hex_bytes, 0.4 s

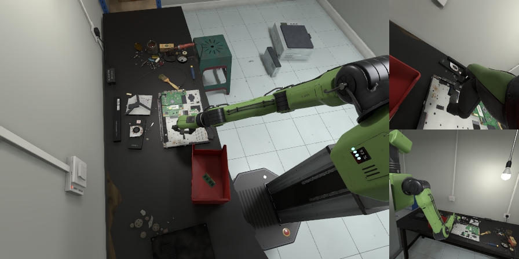R -28 863 438, -21 97 9, -97 -22 11, 9, tips 18 30 107, 18 62 108, 6 45 65, -10 42 58. Camera 932, 3 89 46, 100 -4 0

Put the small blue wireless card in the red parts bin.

958692508608844520FFF800800800800800800800800800800800800
